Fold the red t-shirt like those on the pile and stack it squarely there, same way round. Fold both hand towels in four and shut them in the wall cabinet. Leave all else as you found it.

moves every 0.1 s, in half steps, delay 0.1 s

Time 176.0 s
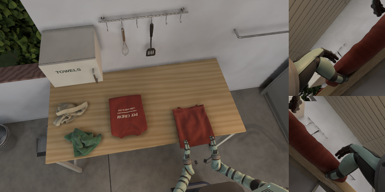C562 R627879358485524596496403523054t513505604i517572605m503572605e685853272 L578879350484524596504597477053t513494605i518428606m503428605e551853249

R503496493497500500500t500507500i501495500m500495500 L501496492494500499500t500493500i500506500m500505500
R501496492496500501500i500495500m500495500 L501496492m500505500
R501494492494500499500t500507500i500495500m500495500 L501496494497500500500t500494500i500507500m500505500
R501494494t500509500i500495500m500495500 L501494494494500499500t500491500m500505500
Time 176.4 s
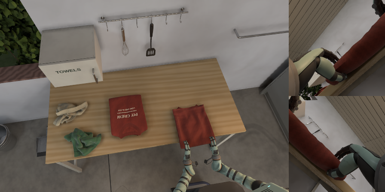C562 R627878357485526595496404526042t513512604i518566605m503566605e687853271 L578878349484526595504596474042t513488605i518433606m503434605e550854247

R501496494497500500500t500506500i500495500m500495500 L500494493t500494500i500506500m500505500
R501498494496500501500t500506500i500495500m500495500 L501498494497500500500t500494500i500506500m500505500
R501500494497500500500t500505500i500495500m500495500 L501500494497500500500t499496500i500506500m500505500
R502500496497500500500i500495500m500495500 L501500494497500500500t499496500i500506500m500505500
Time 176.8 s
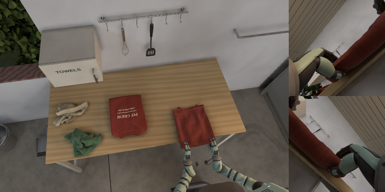C562 R627878355485530594495404529029t513519604i518560605m503560605e688854269 L578878348484529594505596471028t513481605i518440606m503440605e549854245

R502500496497500500500t500506500i500495500m500495500 L501500494497500500500t500493500i500506500m500505500
R501500494497500500500i500495500m500495500 L500500497497500500500t500495500i500506500m500505500
R501500494497500500500i500494500m500495500 L500500497497500500500t500495500i500507500m500506500
R500500497497500500500t499504500i500494500m500495500 L499500496497500500500t500494500i500507500m500506500
